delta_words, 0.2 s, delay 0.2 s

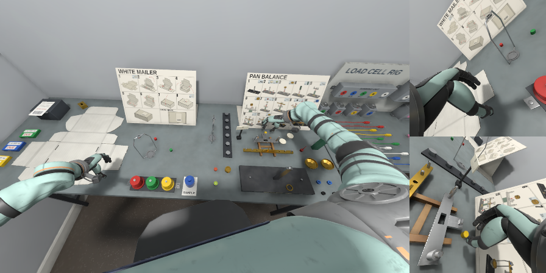R 365 612 487, 0 100 0, -84 0 54, 25, tips 13 21 104, 18 58 106, 3 59 105. L -402 552 225, 0 100 0, 15 0 -99, 53, tips 12 -6 105, 18 -72 105, 3 -72 105. Base. Head -14 52. Camera 655, 1 82 58, 100 -1 0

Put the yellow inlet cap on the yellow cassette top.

R down 21 near 2t500500500i500500500m500500499 L right 0 open 1t500500500i501500501m500500500 B500500500 E501500
